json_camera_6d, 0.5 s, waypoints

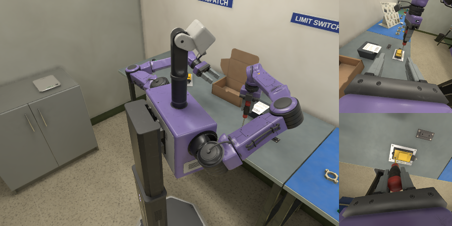R 401 -22 1199, 2 78 62, 89 27 -37, 30. L 256 -199 1337, 70 65 -29, -67 47 -57, 58. Base. Camera 942, -2 -78 -62
{"right": {"position": [0.401, -0.022, 1.199], "rotation": [0.460, -0.563, 0.686, 0.887, 0.271, -0.373], "gripper": 0.030}, "left": {"position": [0.256, -0.199, 1.337], "rotation": [0.232, -0.598, -0.767, -0.671, 0.472, -0.571], "gripper": 0.058}, "base": [0.000, 0.000, 0.000]}

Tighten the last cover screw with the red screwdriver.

{"right": {"position": [0.399, -0.023, 1.201], "rotation": [-0.692, -0.439, 0.572, 0.721, -0.444, 0.532], "gripper": 0.020}, "left": {"position": [0.256, -0.199, 1.337], "rotation": [0.232, -0.598, -0.767, -0.671, 0.473, -0.571], "gripper": 0.058}, "base": [0.000, 0.000, 0.000]}
